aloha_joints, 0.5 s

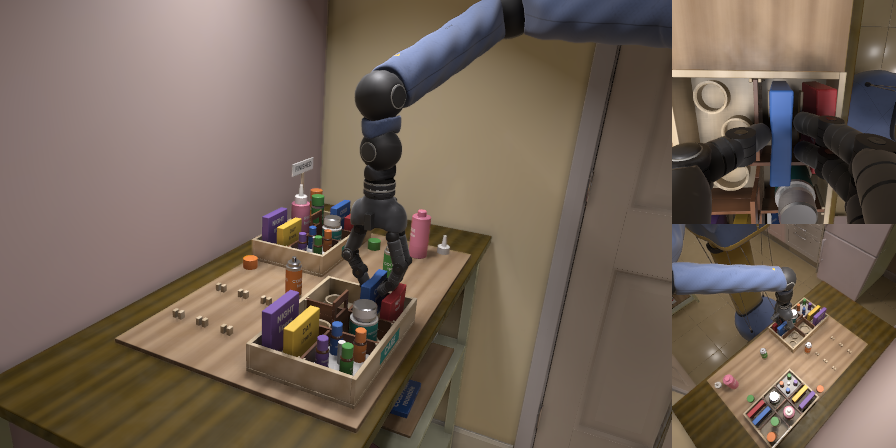R joints 96 40 -117 114 -68 -4 -15, 648 -217 113, -4 -1 -100, -100 5 4, 22, tips 0 -24 177, 15 18 179, -15 21 178. Torso joints 863. Base. Camera 330 689 568, 39 -86 -34, -90 -43 5
[1.671, 0.704, -2.046, 1.993, -1.192, -0.067, -0.267, 0.14, 0.000, -0.024, 0.177, 0.015, 0.018, 0.179, -0.015, 0.021, 0.178, 0.863, 0.000, 0.000, 0.000]

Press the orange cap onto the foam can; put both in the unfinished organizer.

[1.729, 0.710, -2.039, 1.985, -1.218, -0.006, -0.275, 0.29, 0.000, -0.034, 0.177, 0.015, 0.032, 0.178, -0.015, 0.032, 0.178, 0.860, 0.000, 0.000, 0.000]
